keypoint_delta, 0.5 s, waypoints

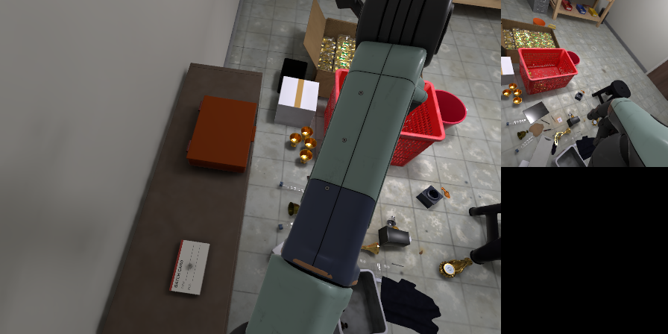R 231 397 347, -12 99 4, 87 9 48, 71, tips 15 -12 123, 15 105 124, 6 43 76, -10 39 69, -22 39 61. Camera 807, 5 87 49, 100 -6 0

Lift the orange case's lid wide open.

R492535520537506523459493504t500526485i500474484m500500499r500501497l500501498
